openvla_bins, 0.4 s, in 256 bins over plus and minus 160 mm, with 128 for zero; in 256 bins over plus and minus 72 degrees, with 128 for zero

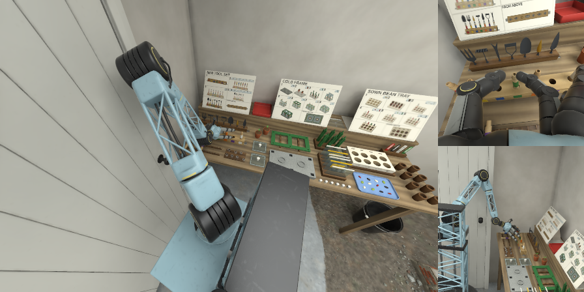R -14 -142 1094, 27 -36 89, 91 39 -12, 20, tips 0 -23 176, 30 125 157, 0 21 178, -30 124 157. Base. Head -63 49. Camera 874, 0 -66 -75

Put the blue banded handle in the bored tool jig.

75 131 130 94 110 138 35 128 128 128 128 128 128 128 128 128 128 128 128 128 128 128 128 128
